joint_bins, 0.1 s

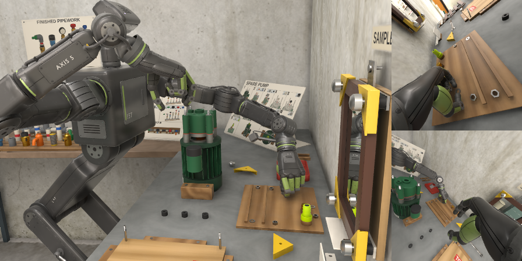R joints 122 84 -86 115 118 -74 6, 373 -283 344, 1 25 -97, 81 56 15, 43, tips 15 18 124, 24 75 125, 6 76 126, -10 40 66, -21 39 60. L joints 75 12 -88 49 106 -50 -45, 603 -1 3, 0 -1 -100, -31 95 -1, 7, tips 17 -30 106, 18 -62 107, 7 -44 74, -10 -40 66, -21 -39 59. Torso joints 325. Base. Camera 723 -1034 487, -36 90 -25, 93 36 -5

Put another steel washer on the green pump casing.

128 128 128 128 128 128 128 113 128 128 128 128 128 128 128 128 128 128 128 128 128 128 128 128 128 128 128 128 128 128 22 128 128 128 129 129 129 128 128 128 128 128 128 128 128 128 128 128 128 128
